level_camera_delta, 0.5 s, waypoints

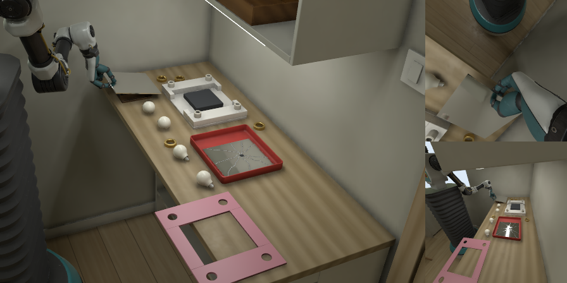R -321 974 1844, 72 60 36, -54 80 -27, 0, tips 16 41 122, 23 55 124, 6 56 124, -10 42 56, -22 42 51. Base. Camera 1033, 3 55 83, 100 -6 0

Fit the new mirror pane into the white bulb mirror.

R506469503511500477500t502522491i498488495m499490495r500500500l501499500 B500500500
